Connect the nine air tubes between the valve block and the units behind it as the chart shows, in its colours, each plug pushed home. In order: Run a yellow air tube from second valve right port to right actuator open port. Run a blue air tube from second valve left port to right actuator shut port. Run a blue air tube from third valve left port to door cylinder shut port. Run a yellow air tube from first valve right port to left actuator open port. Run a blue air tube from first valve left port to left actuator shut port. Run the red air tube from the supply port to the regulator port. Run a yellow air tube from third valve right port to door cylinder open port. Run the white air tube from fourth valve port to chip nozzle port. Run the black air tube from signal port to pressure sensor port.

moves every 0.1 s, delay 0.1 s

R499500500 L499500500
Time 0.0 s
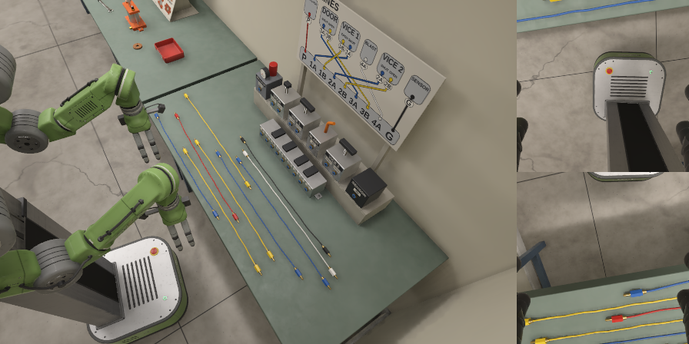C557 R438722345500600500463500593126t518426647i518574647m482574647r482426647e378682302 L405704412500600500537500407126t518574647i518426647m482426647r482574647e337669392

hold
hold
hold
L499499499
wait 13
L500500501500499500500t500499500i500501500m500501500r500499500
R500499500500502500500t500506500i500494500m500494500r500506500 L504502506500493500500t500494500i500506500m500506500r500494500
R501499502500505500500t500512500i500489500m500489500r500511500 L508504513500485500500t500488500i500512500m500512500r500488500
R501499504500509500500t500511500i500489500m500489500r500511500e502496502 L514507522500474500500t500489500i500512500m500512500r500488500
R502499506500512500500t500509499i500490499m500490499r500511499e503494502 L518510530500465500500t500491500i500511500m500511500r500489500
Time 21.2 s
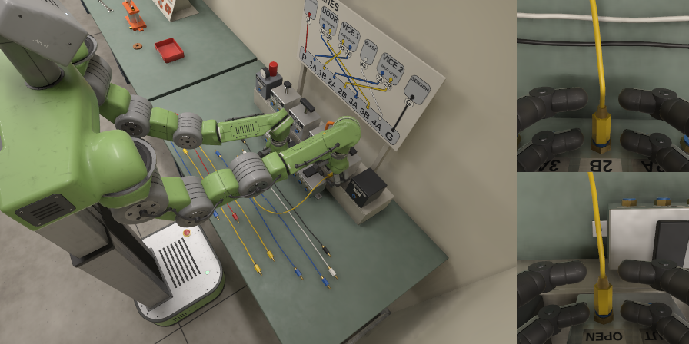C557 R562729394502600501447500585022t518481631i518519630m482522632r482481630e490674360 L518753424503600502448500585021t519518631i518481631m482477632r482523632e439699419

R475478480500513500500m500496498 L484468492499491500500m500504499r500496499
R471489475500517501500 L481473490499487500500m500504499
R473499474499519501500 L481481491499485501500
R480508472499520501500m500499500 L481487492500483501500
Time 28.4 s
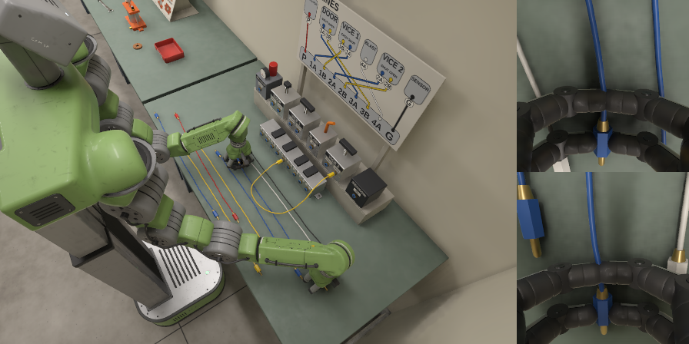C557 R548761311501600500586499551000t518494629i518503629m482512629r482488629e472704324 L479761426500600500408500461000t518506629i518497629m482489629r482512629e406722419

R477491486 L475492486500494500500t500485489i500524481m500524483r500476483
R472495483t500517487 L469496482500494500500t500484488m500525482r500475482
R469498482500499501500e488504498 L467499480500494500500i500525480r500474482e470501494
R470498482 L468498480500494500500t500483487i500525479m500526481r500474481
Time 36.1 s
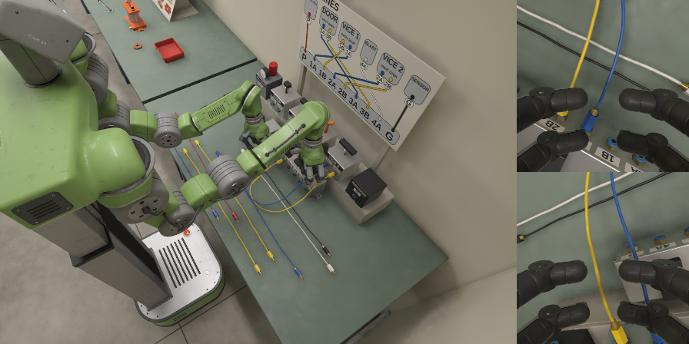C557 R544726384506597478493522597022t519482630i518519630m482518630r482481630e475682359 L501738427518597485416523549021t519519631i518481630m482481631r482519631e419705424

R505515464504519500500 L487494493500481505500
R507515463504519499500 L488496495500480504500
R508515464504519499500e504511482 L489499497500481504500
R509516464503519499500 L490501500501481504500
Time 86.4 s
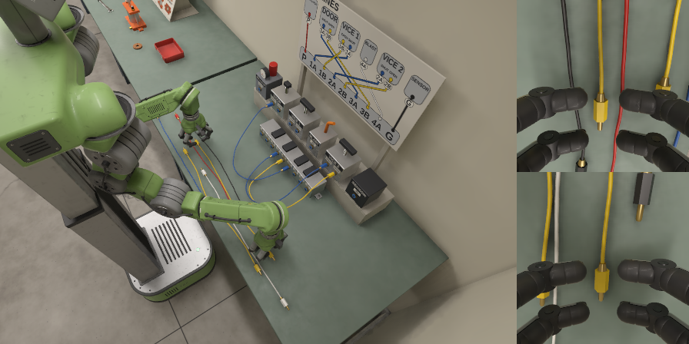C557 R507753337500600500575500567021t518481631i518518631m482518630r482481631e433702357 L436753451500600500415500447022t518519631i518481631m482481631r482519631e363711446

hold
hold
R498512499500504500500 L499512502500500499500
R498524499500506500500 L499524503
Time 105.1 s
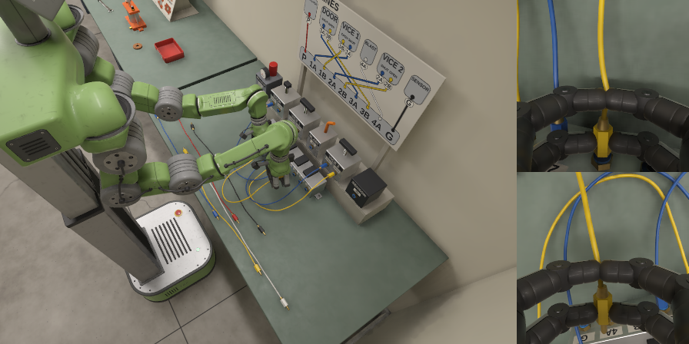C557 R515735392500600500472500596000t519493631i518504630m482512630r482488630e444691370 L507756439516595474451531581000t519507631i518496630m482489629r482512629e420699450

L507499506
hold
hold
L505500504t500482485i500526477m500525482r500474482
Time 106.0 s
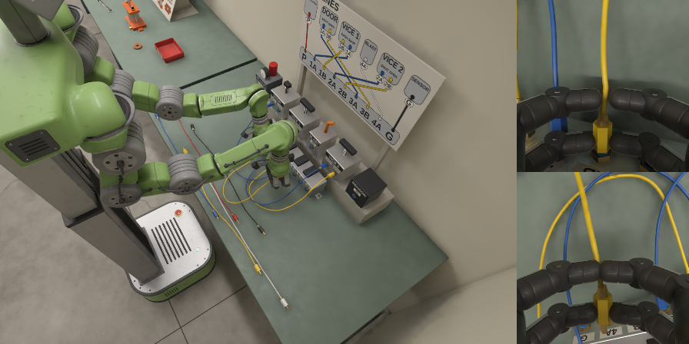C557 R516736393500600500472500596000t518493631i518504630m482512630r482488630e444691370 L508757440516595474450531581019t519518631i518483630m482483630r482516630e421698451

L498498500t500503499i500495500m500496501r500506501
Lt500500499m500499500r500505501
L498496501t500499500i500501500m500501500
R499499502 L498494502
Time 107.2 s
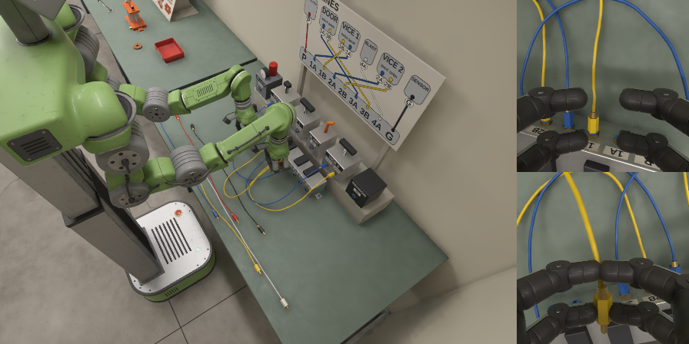C557 R514729411500600500467500594000t518493631i518504630m482512630r482488630e447687377 L485734443517595476446530578022t519519630i518481630m482481631r482518631e404701450

R496500533500495500500 L459488530503487506500
R496505533501494499500 L463494539504484507500
R498508533501494499500 L466498544504483508500
R500507533501494500500 L467499545504482508500
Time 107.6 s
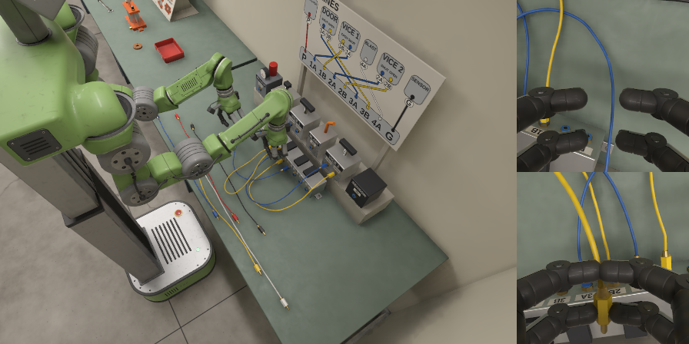C557 R513731424500600500460500592000t518493631i518504630m482512630r482488630e450688383 L471731459514598484427521565022t519519630i518481630m482481631r482518631e394701452

R502506533501494500500 L468499546504482507500
R503504533501494499500 L468499545505482507500
R505503531500494499500 L468499545505482507500
R506501530501494499500 L468499545505482507500
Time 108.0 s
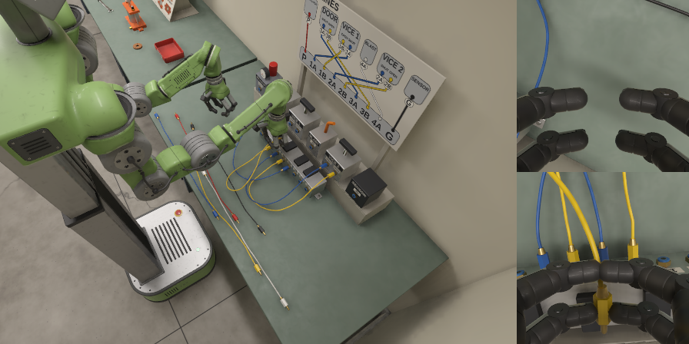C557 R516733438500600499452501588000t518493631i518504630m482512630r482488630e455687391 L458731478509599492412511546022t519519630i518481630m482481631r482518631e388698455

R506501527501495500500 L469499545505483507500
R506501523501497500500 L470499542504484507500
R506500518501498499500 L475499535504486506500
R504499513501499499500 L481499526503490504500
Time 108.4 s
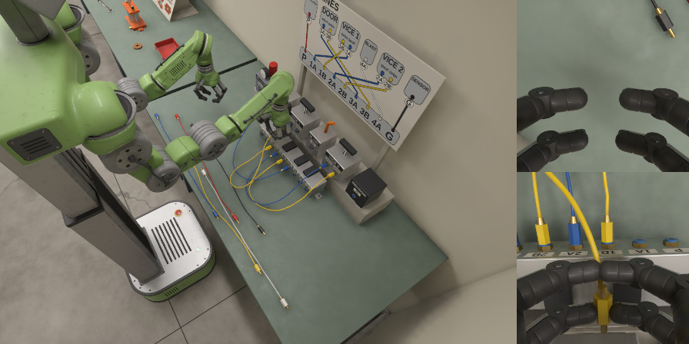C557 R518734447500600500448500585000t519493631i518504630m482512630r482488630e460684398 L448731494502600498404502527022t519519630i518481630m482481631r482518631e385695458

R502499506 L489499514502494502500
R500499501
hold
hold
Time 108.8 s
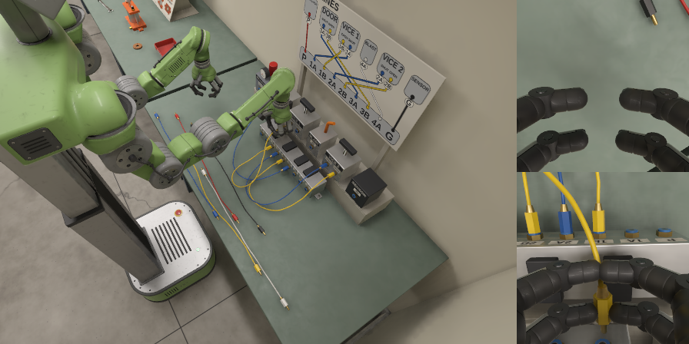C557 R519733448500600500448500585000t519493631i518504630m482512630r482488630e460684399 L446731497501600499403501523022t519519630i518481630m482481631r482518631e384695458

hold
hold
R500500498
hold
hold
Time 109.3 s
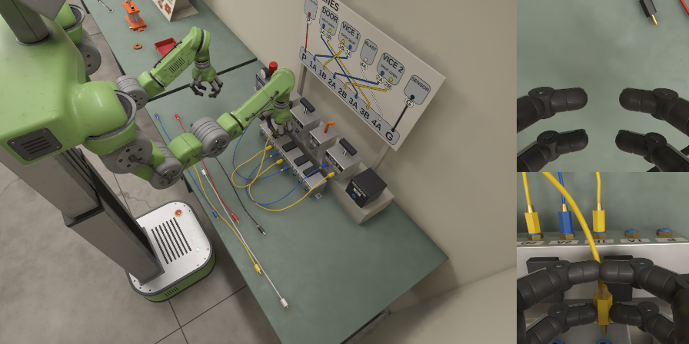C557 R519734448500600500448500585000t519493631i518504630m482512630r482488630e460684399 L446731497500600499403501523022t519519630i518481630m482481631r482518631e384695458

hold
R504498502
R508496505
R509496506
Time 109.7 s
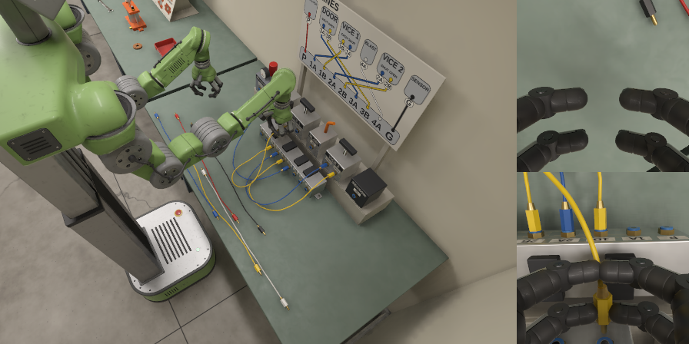C557 R521733449500600500448500585000t519493631i518504630m482512630r482488630e462683400 L446731497500600500403501523022t519519630i518481630m482481631r482518631e384695458

R508498505
R508499504500500500500
R507498503r500529478
R507498504
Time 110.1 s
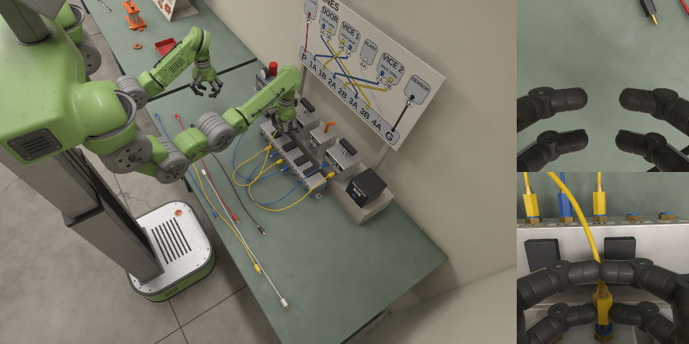C557 R524733451499600500448500585000t519493631i518504630m482512630r482488630e465680402 L446731497501600500403501523022t519519630i518481630m482481631r482518631e384695458

R508499504
R508498504
R507499503t500520483
R505499502i500472476
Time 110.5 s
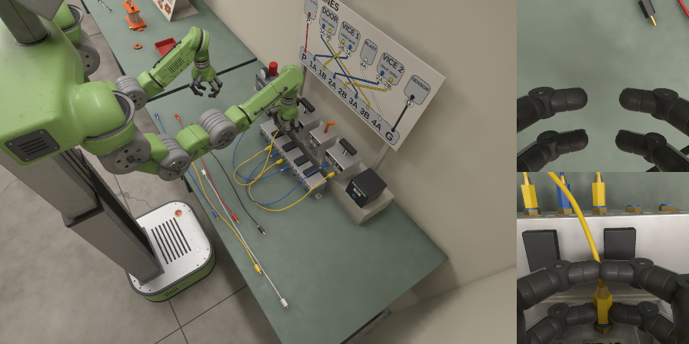C557 R525733452499600500448500586000t519493631i518504630m482512630r482488630e467679404 L446730496501600500403501523022t519519630i518481630m482481631r482518631e385695459

hold
R505498502500500500500
hold
hold
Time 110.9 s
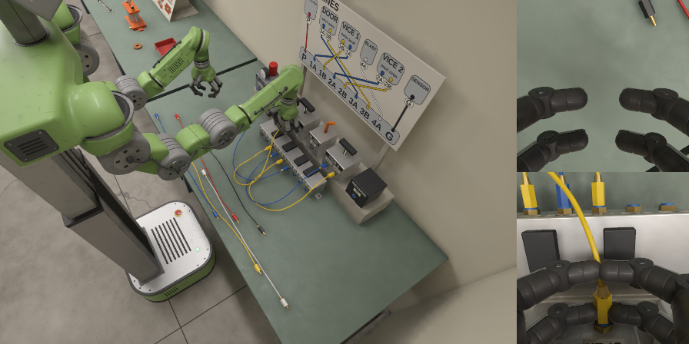C557 R525733452499600500449500586000t519493631i518504630m482511630r482488630e467679404 L446730496501600500403501523022t519519630i518481630m482481631r482518631e385695459

R506499502i500473476r500529478 L495501504500498500500
Rt500513488i500481484m500479486r500522485 L488503508500496500500
Rt500500495i500499495m500494495r500507495 L483504513500494501500
R505499502t500490499i500512500m500505500r500495500 L481505517500492501500
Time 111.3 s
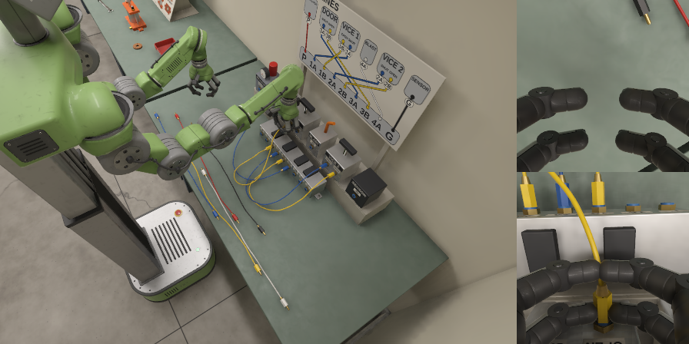C557 R526733452500600500448500586000t519491630i518506629m482512630r482488630e467679404 L440731500500600500401500517022t519519630i518481630m482481631r482518631e382696459

R504499501t500489500i500514500m500508500r500493500 L479506521500490500500
R501499500t500489502i500514502m500508501r500492501 L476506522500490500500
R500499499t500496501i500507502r500492502 L474505521501490500500
Ri500502501m500501501r500492502 L473505520501490501500
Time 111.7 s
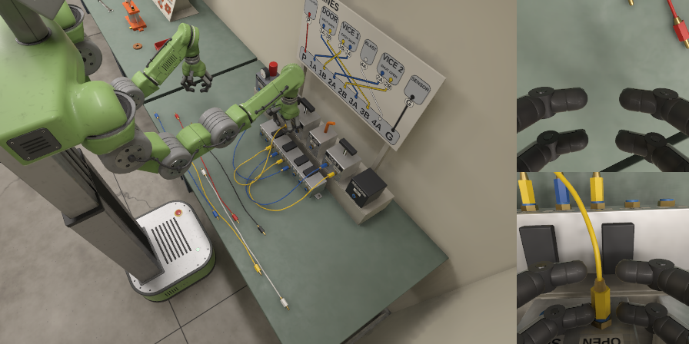C557 R526733453500600500448500586023t519480631i518519630m482519630r482484629e467679404 L432734509501600500400501505022t519519630i518481630m482481631r482518631e379698459

R500498497t500501500r500493502 L473505519500490501500
R500494496i500499500r500494502 L472505519500490500500
R498484496 L471505518501490500500
R493473494500502500500r500500501 L470505517501490501500
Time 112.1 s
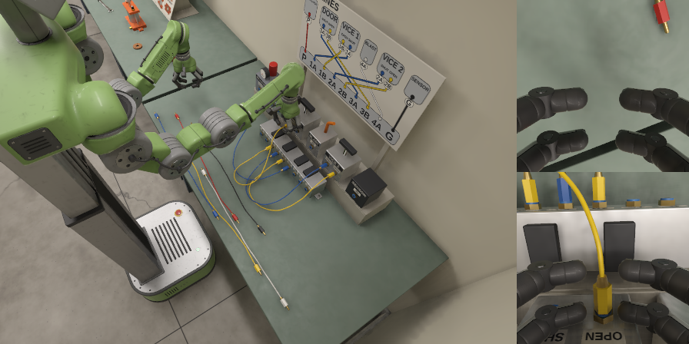C557 R526730452500600500448500586022t519481631i518519631m482519631r482478631e467678404 L421736517501600499400501490022t519519630i518481630m482481631r482518631e376700460

R483472487500508500500r500503500 L469504517500490501500
R474480480500514500500r500504499 L468505515500490500500
R470492476500518501500 L468505514501491500500
R469501476499520501500 L468505513501491501500
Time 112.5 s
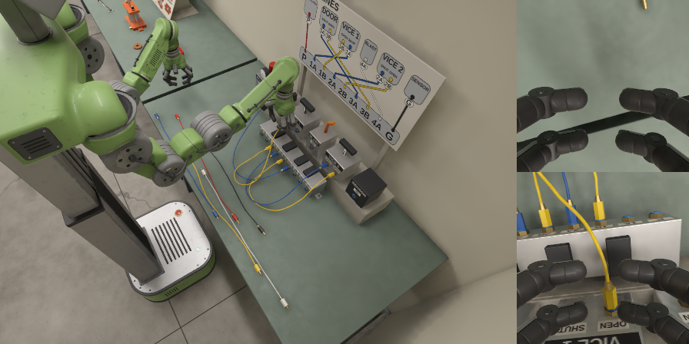C557 R516722445500600501466499594022t519481631i518519631m482519631r482481631e460679398 L407739525501600500403501475022t519519630i518481630m482481631r482518631e373702460

R468507478499521501500 L468505512500490501500
R467510482499522501500 L468504511500490501500
R465511484499521501500 L468505511500490500500
R463511486499521501500 L467505510501490500500
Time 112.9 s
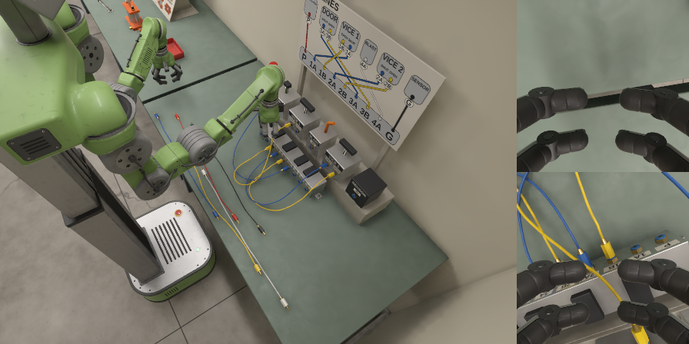C557 R503726438501600500495500600021t519481631i518519631m482519631r482481631e449687390 L394741530501600499408500462022t519519630i518481630m482481631r482518631e370703461

R463511487500521501500 L469505508501491501500
R463512488500521501500 L472504507500492501500
R463512488499521501500 L478503507500493500500
R463513488499521501500 L483502507501494500500
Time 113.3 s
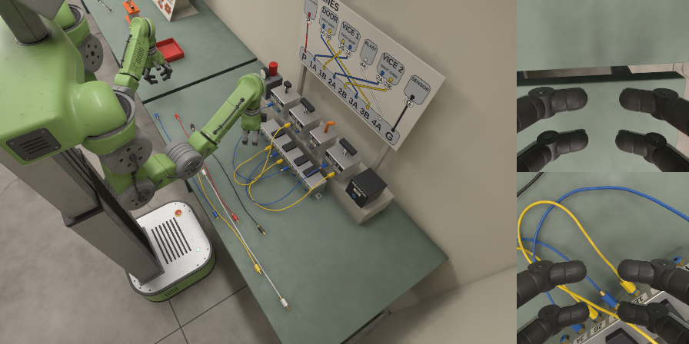C557 R490730434501600500521499598021t519481631i518519631m482519631r482481631e438694383 L384743533501600499412500452022t519519630i518481630m482481631r482518631e368704462

R463513488500521501500 L491501504
R463513487500521501500
R463512487499521501500
R463512487499521501500
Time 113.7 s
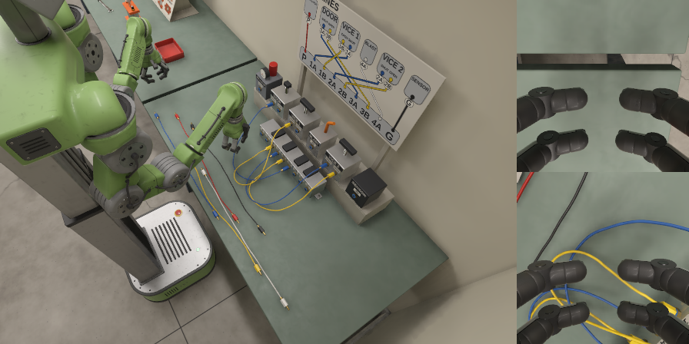C557 R475734430501600500549499587021t519481631i518519631m482519631r482481631e428700375 L382743534500600500413500450022t519519630i518481630m482481631r482518631e368705463

R463512488500521501500
R463512488500521501500
R464512488500521501500
R465512488500520500500
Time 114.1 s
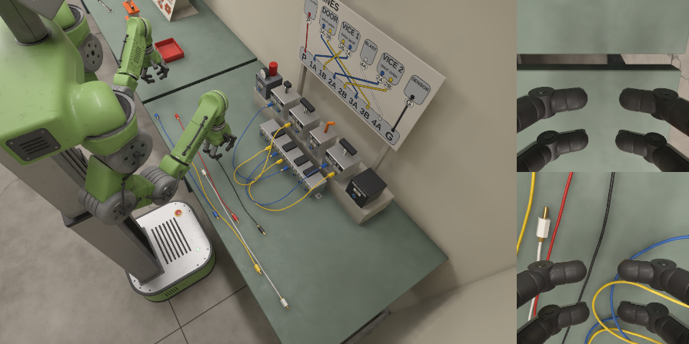C557 R458740425501600501575499566021t519481631i518519631m482519631r482481631e419705366 L382743534500600500413500450022t519519630i518481630m482481631r482518631e368705463

R469510490500517500500
R476508492500513501500 L499499499
R486505495500508501500
hold
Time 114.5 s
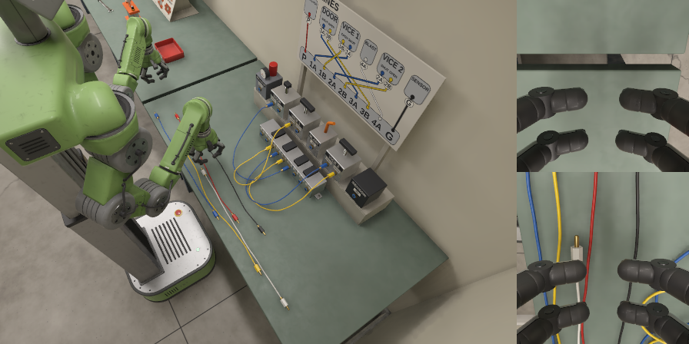C557 R450743422501600501585499553021t519481631i518519631m482519631r482481631e415709360 L382743534500600500413500450022t519519630i518481630m482481631r482518631e368705463

hold
hold
hold
hold
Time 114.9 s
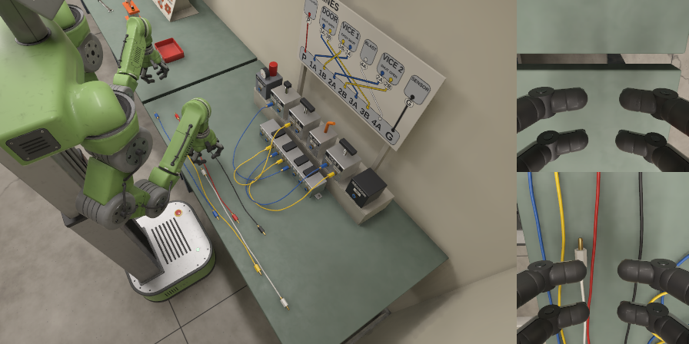C557 R450743423500600500585499553021t519481631i518519631m482519631r482481631e415709360 L382743534500600500413500450022t519519630i518481630m482481631r482518631e368705463

L500499498
hold
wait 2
B499497500
B495487500
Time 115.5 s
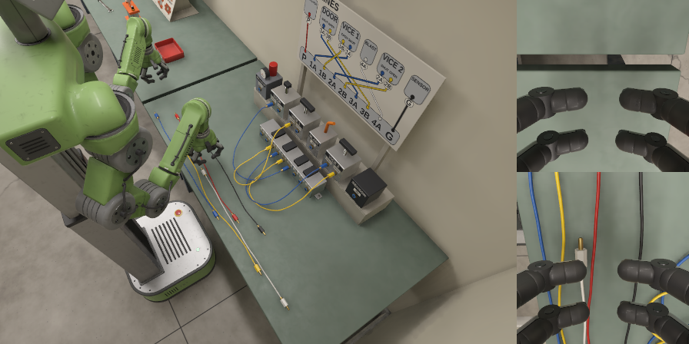C557 R450743422500600500585500553021t519481631i518519631m482519631r482481631e415709359 L382743534500600500413500450022t519519630i518481630m482481631r482518631e368705462

R500499498 B489474500
B483461500
B478450500
B475443500
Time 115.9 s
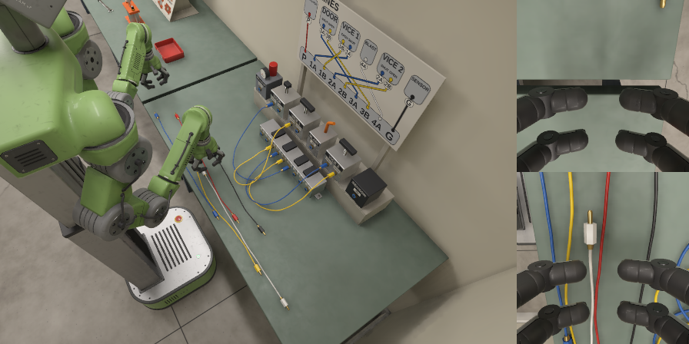C557 R453743404500600500585500553021t519481631i518519631m482519631r482481631e417708343 L385743515500600500413500450022t519519630i518481630m482481631r482518631e370705446

R500500497500500500500 B474441499
B476444499
B478450500
B483459500
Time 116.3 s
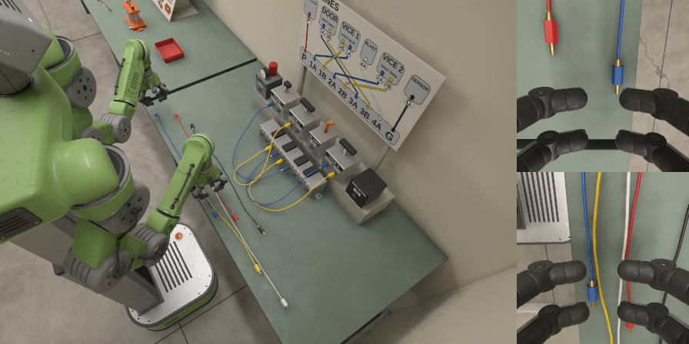C557 R456743379500600500585500553021t519481631i518519631m482519631r482481631e421708319 L388743490500600501413501450022t519519630i518481630m482481631r482518631e374705422

B488471500
B494485500
hold
L499503504499500500500
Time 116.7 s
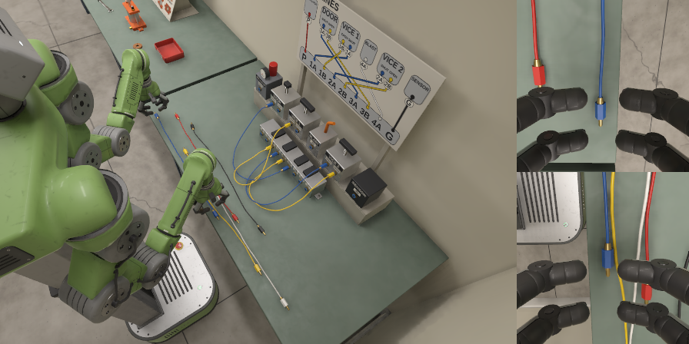C557 R457743372500600501585499553021t519481631i518519631m482519631r482481631e422708311 L389742484500600501413501450022t519519630i518481630m482481631r482518631e375705414

hold
hold
hold
hold
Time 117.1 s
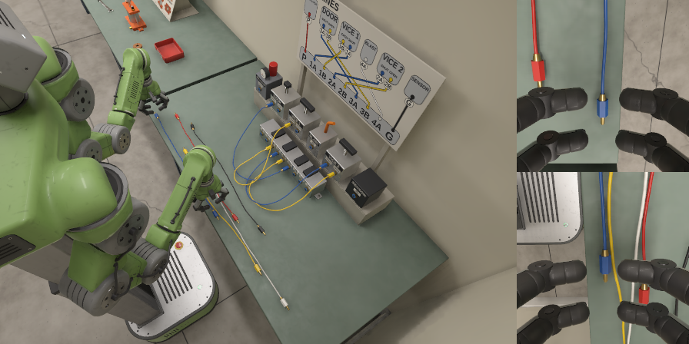C557 R457743374500600500585500553021t519481631i518519631m482519631r482481631e422708311 L389744486500600500413500450022t519519630i518481630m482481631r482518631e375705414

hold
hold
hold
R500513501e500499500 L497513504500499500500e500504501
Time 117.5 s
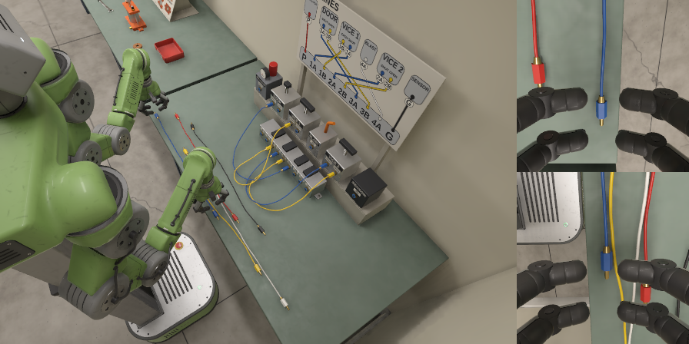C557 R457743373500600500585500553021t519481631i518519631m482519631r482481631e422708311 L389743485500600500413500450022t519519630i518481630m482481631r482518631e375705414

R500527502e499499497 L495526508e499510503
R500538503 L493537510500498500500
R500540503501501500500 L493539510
R500537502 L495536507501498500500
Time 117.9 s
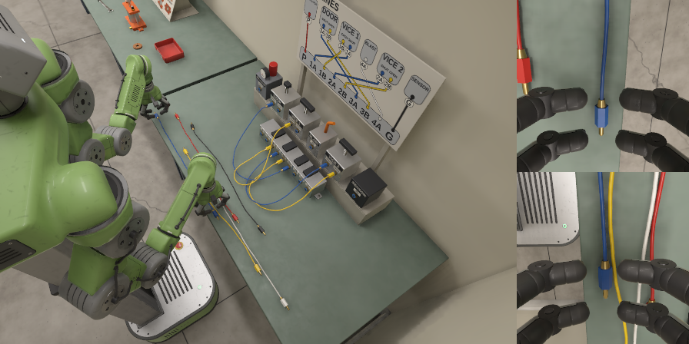C557 R457756375500600499585501553021t519481631i518519631m482519631r482481631e421712310 L387757489500600499414499448022t519519630i518481630m482481631r482518631e375710416

R500529501 L498529503
R500518499 L499518500
R500509498 L499509499
R499503498 L499503498
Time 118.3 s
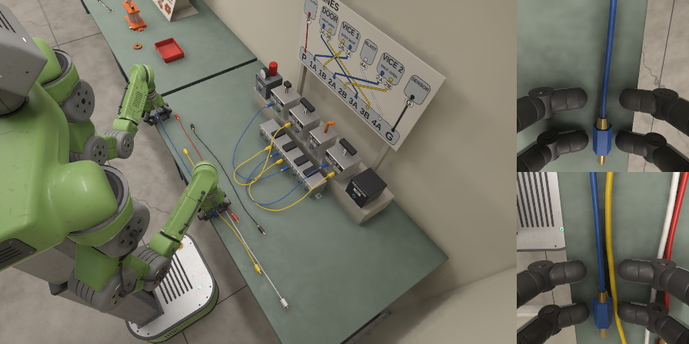C557 R457765375500600500585500552021t519481630i518518630m482518630r482481630e421715309 L386765490500600500415500447021t519519630i518481630m482481630r482518630e374714415

hold
Lr500501501
Lt499500501i500501501
R500502498 Lr500502501
R503498494 Lm500500501
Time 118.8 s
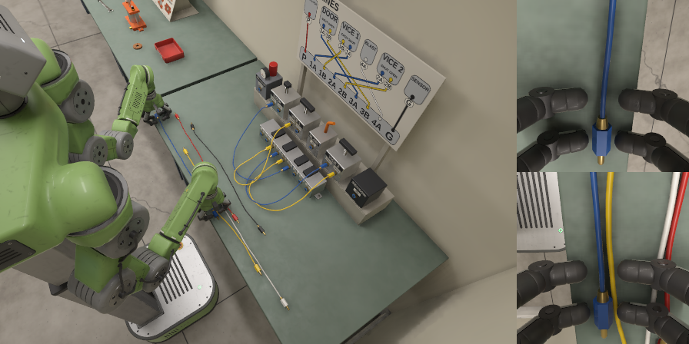C557 R457765375500600500585500552021t519482630i518518630m482518630r482482630e421715309 L386765490500600500415500447020t518518630i518482630m482482630r482518630e374714415

R506493487t499500501 Li500500501
R512491477 Lr500502501
R517493469 Lt500501501
R517497466 Lr500502501
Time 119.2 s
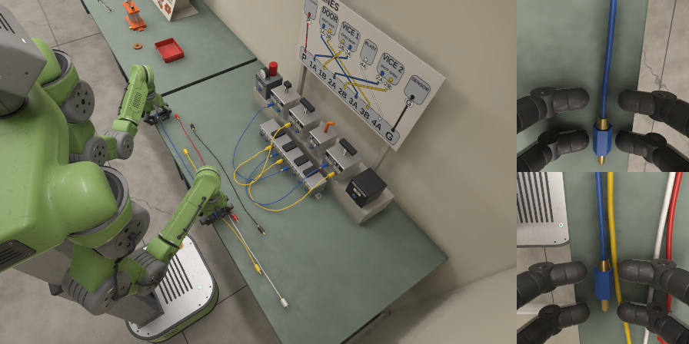C557 R463762365500600500585500552021t518482631i518519631m482519631r482482630e417714305 L387765490500600500415500447020t518518630i518482630m482482630r482518630e374714415

R513501468t501500499 Lt500501502
R508504478 Li500499501
R504507489
R504505498 Lt501502502i500499501
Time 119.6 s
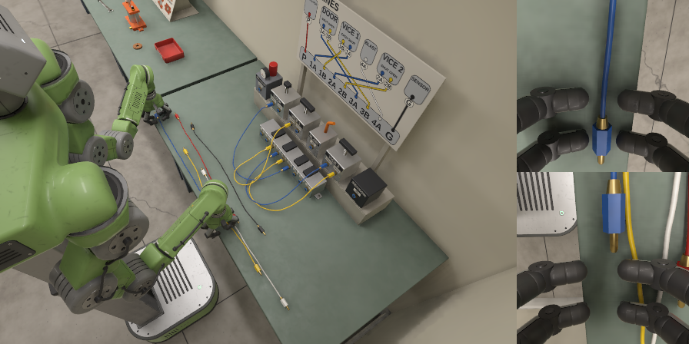C557 R466764358500600500585500553021t519482630i518519631m482519631r482482630e413714303 L386765490500600500415500448020t518517630i518482631m482482631r482519630e374714415

R505502502
R505500505 Lr500501501
R503501507
R497501509 Lt500503501
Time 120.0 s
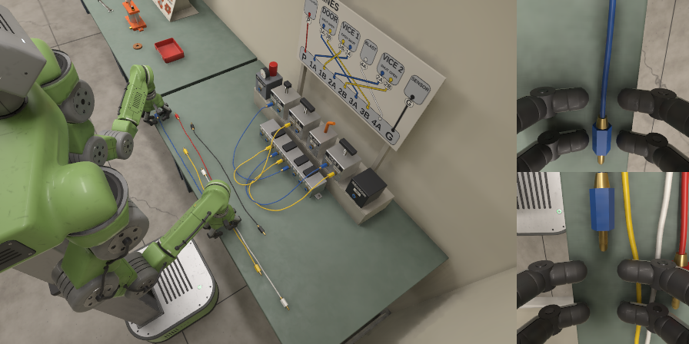C557 R467764360500600500585500552021t519482630i518518631m482519631r482482630e415714305 L386765490500600500415500448020t519518631i518482631m482482631r482519631e374714415

R491501510
R487501514
R487501518 Li500498501
R486501521 Lm500499500
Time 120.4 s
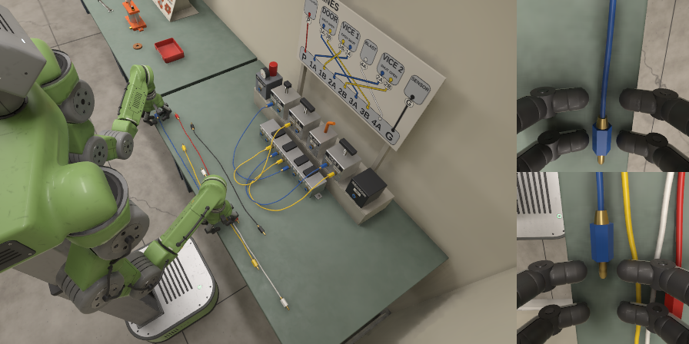C557 R463765366500600500585500552021t519482630i518518630m482519631r482482630e417715305 L386765490500600501415500447021t519519630i518482631m482482631r482519631e374714415

R486501521
R486501520i500501500
R488501517 Lt500502502m500499501
R492502512 Lr500500501
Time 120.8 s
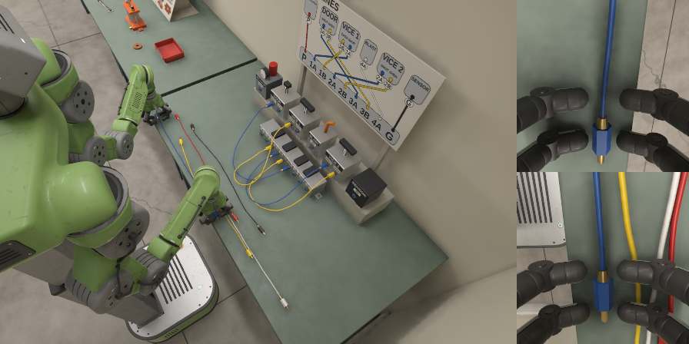C557 R458765374501600500585500552021t519482630i518518630m482518631r482482630e420716308 L386765490500600500415500447021t519519630i518482630m482481631r482519631e374714415

R496502506i500501501 Lt499501502
hold
R499502500
hold
Ri500502502
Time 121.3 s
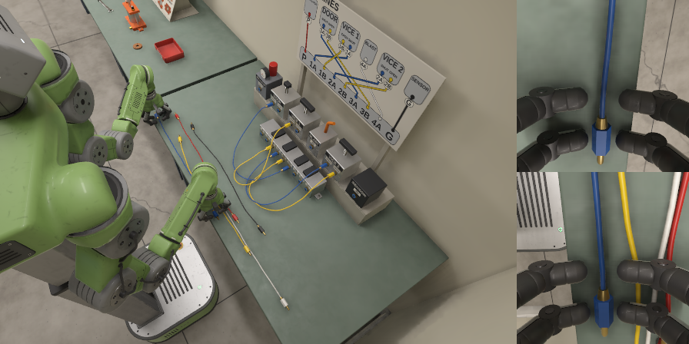C557 R457765375500600500585499552020t519482630i518518630m482518630r482482630e421716309 L386765490500600500415500447021t518518631i518481631m482481631r482518631e374714415

Rt500502500i500499501m500497500r500502500 Lt500499501i500502501m500503500r500497501
Rt500505500i500496500m500495500r500505500 Lt501496500i500505500m500505500r500495500
Lm500505500r500495500
Ri500496500m500495500r500505500 Lt500496500i500505500m500505500r500495500
Rt500503500i500496500m500495500r500505500 L500503499t500497500i500505500m500505500r500495500
Ri500496500m500501500r500499500 Lt500497500i500505500m500499500r500501500
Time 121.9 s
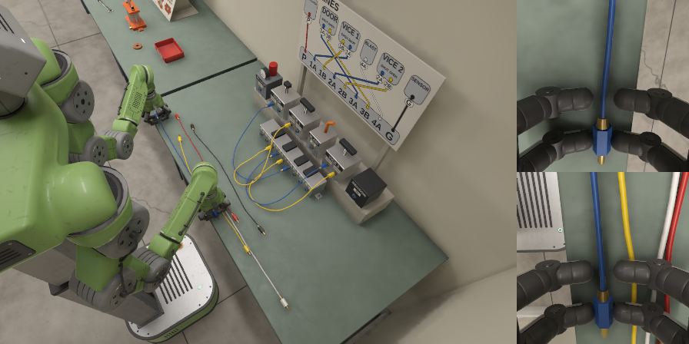C557 R457765375500600500585499552011t519487630i518514630m482514631r482486631e421716309 L386765490500600501415500447010t518513630i518487630m482486631r482514631e374714415

Rt500503501i500496501m500501500r500499500 Lt500497500i500505500m500499500r500501500
Rt500503501i500496501 Lt500497500i500505500
Rt500503500i500496500 Lt500497500i500504500
Rt500504500i500495500 Lt500497500i500504500
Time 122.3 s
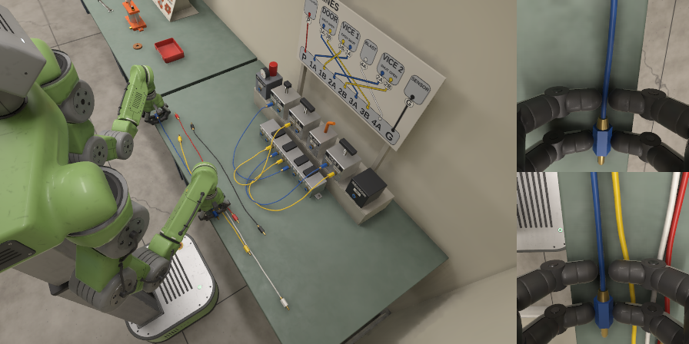C557 R457765375500600500585500553004t519491631i518511631m482515630r482485630e421716309 L387765490500600501415500447002t519510630i518492630m482485630r482514630e374714415

Ri500495500 Lt500497500i500505500
Rt500503500i500495500 Lt500496500
Rt500504500i500501500 Li500502500
Ri500501500 Lt500497498i500506497m500507497r500494497
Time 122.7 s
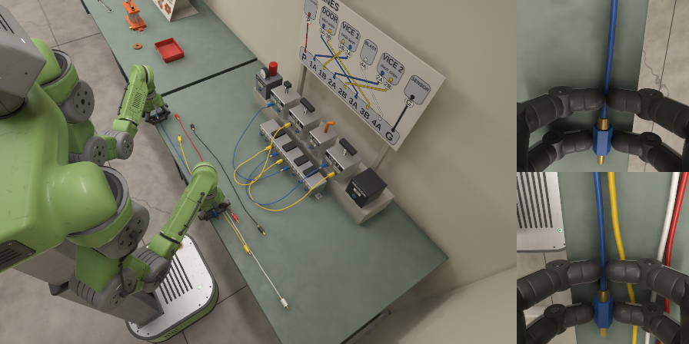C557 R457765375500600500585499552000t519493631i518509631m482515630r482485631e421716309 L387765490500600500415500447000t519509631i518493631m482485631r482515631e374714415

Rt500504499 Lt500490492i500517488m500518489r500482489
Rt500504500 Lt500483487i500526479m500527481r500473481
Rt500499500r500501500 Lt500482486i500527477m500527479r500473479
Rt500506495i500488493m500488494r500512494 Li500525479m500527481r500474481
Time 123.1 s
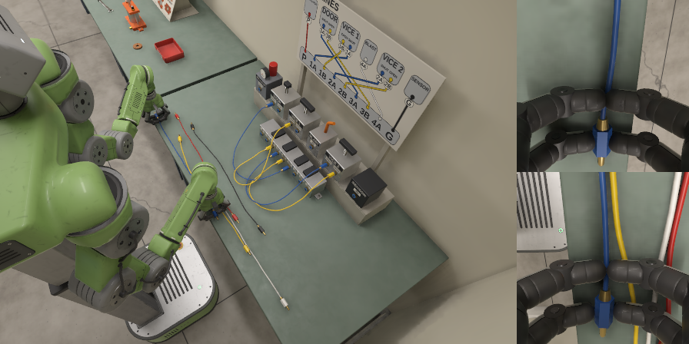C557 R457765375500600500585500553000t519496631i518511631m482515630r482485631e421716309 L386765490500600500415500447000t519507629i518496628m482488629r482512628e374714415

Rt500513489i500477484m500477486r500522485 Lt500485488i500523481m500525483r500475483
Rt500518485i500471477m500472479r500528479 Lt500487491i500521485m500522487r500478487
R500501498i500473479m500474481r500526481 L500500498t500489493i500518489m500519490r500481490
R499495499t499516487i500475481m500476484r500524484 L500494497t500491494i500514491m500515492r500485492
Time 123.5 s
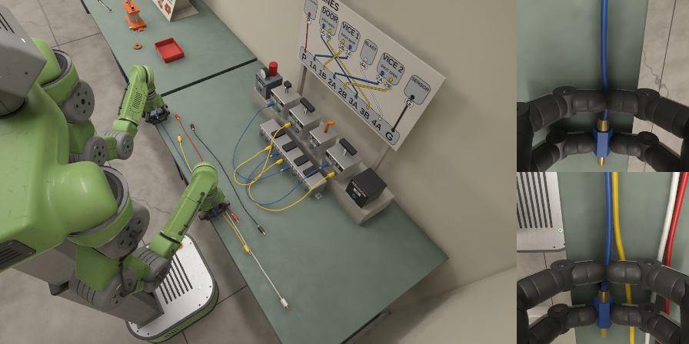C557 R457765375500600500585500553000t519497629i518508629m482512628r482489628e421716309 L386765490500600501415500447000t519507629i518496629m482488629r482512629e374714415

R499486501t499516487i500475481m500475483r500525483 L501485497t500493496i500511494m500512495r500488495
R498473503500499500500t499517486i500474480m500474482r500525482 L504472496500501500500t500494497i500509495m500510496r500490496
R499465505500497500500m500474481r500526481e505482509 L508462495500502500500t500494496i500510494m500510495r500489495e501494501
R502462509500492500500 L516459491499507500500t500492495i500512493m500511494r500488494
